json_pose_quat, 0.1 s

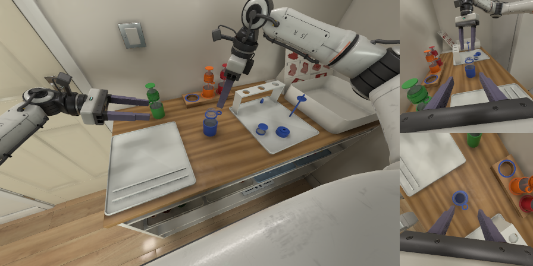R 529 -264 1039, 13 15 -98, 76 -65 0, 66. L 565 26 1040, -6 -95 -32, -100 6 0, 72. Base. Head -20 49. Camera 143 -27 1342, 62 -23 -75, -34 -94 0
{"right": {"position": [0.529, -0.264, 1.039], "rotation": [0.041, -0.904, -0.417, -0.089], "gripper": 0.066}, "left": {"position": [0.565, 0.026, 1.040], "rotation": [0.425, 0.558, -0.590, 0.399], "gripper": 0.072}, "base": [0.000, 0.000, 0.000], "head": [-0.351, 0.849]}

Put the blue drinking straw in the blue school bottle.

{"right": {"position": [0.521, -0.326, 1.055], "rotation": [0.038, -0.919, -0.381, -0.090], "gripper": 0.026}, "left": {"position": [0.551, -0.023, 1.037], "rotation": [0.411, 0.579, -0.570, 0.414]}}
